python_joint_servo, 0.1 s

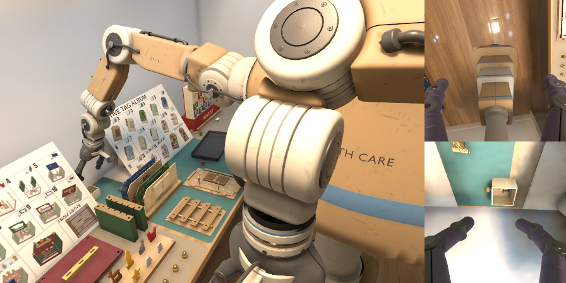R joints -11 106 -62 79 -12 2 81, 130 -807 108, 8 -41 -91, 98 17 1, 57, tips 0 -37 146, 0 36 147. L joints 125 -13 -102 77 -78 37 -90, 347 -13 336, 0 0 -100, 0 -100 0, 126, tips 0 75 146, 0 -74 147. Torso joints 579. Base. Camera 518 56 679, -68 -54 -49, -60 80 -5
right.servo_j([-0.195, 1.855, -1.090, 1.383, -0.210, 0.031, 1.421])
right.gripper.move(0.057)
right.move_thumb(0.000, -0.037, 0.146)
right.move_index(0.000, 0.036, 0.147)
left.servo_j([2.178, -0.232, -1.782, 1.336, -1.359, 0.646, -1.565])
left.gripper.move(0.126)
left.move_thumb(0.000, 0.075, 0.146)
left.move_index(0.000, -0.074, 0.147)
torso.move(0.579)
base.move(0.000, 0.000, 0.000)

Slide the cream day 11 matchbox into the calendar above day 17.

right.servo_j([-0.216, 1.751, -0.992, 1.282, -0.281, 0.013, 1.358])
right.move_thumb(0.000, -0.038, 0.146)
left.servo_j([2.178, -0.231, -1.783, 1.336, -1.359, 0.647, -1.567])
